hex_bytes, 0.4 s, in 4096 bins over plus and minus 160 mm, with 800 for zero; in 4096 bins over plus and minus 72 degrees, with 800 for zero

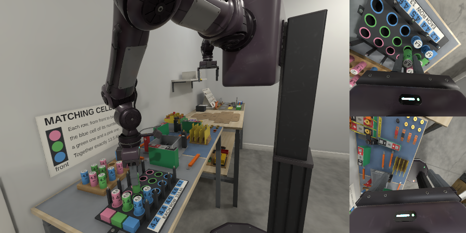R 229 3 1110, 0 100 0, 100 0 -2, 110. L -149 308 466, 0 100 0, 18 0 -98, 25. Base. Camera 407, -1 22 98, 100 5 0

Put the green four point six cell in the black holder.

7FE8057FF8008008000008017FE88C800800800FFF800800800
